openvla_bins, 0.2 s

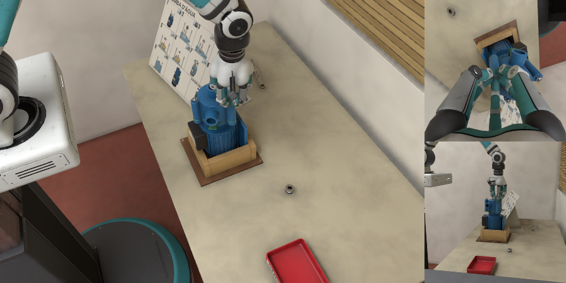R 48 -111 973, 3 58 81, -59 -65 48, 10, tips 0 -12 146, 12 -5 147, 8 11 147, -8 11 147, -13 -3 147. Base. Camera 973, -8 -62 -78

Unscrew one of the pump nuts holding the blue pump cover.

128 128 128 127 81 64 0 128 128 128 128 128 128 128 128 128 128 128 128 128 128 128 128 128 128
